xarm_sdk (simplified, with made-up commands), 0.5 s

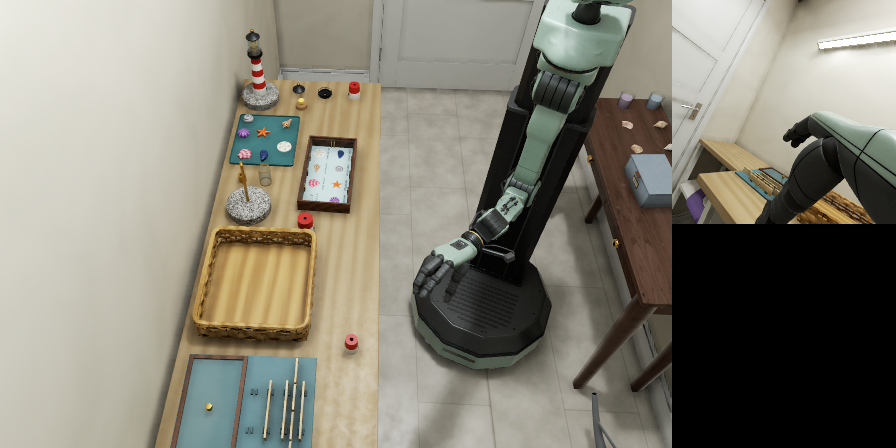R 624 -111 232, 75 -15 -64, 53 -44 72, 115, tips 19 -13 147, 30 125 149, 8 126 150, -13 49 80. Base. Camera 1441 -4 1522, -56 -27 -79, -43 90 0
arm.set_servo_cartesian([624.4, -110.9, 231.8, 131.6, -14.7, 65.9])
arm.set_gripper_position(850)
arm.move_thumb(19.5, -13.1, 147.5)
arm.move_index(30.4, 125.0, 149.2)
arm.move_middle(8.1, 125.8, 149.8)
arm.move_ring(-13.4, 48.7, 80.2)
base.move(0.0, 0.0, 0.0)

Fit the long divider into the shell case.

arm.set_servo_cartesian([625.3, -111.3, 231.2, 131.7, -14.7, 65.9])
arm.move_thumb(19.3, -12.8, 147.6)
arm.move_index(29.9, 125.1, 149.1)
arm.move_middle(7.8, 125.8, 149.8)
arm.move_ring(-13.2, 48.7, 80.5)
base.move(132.2, -9.1, -8.3)
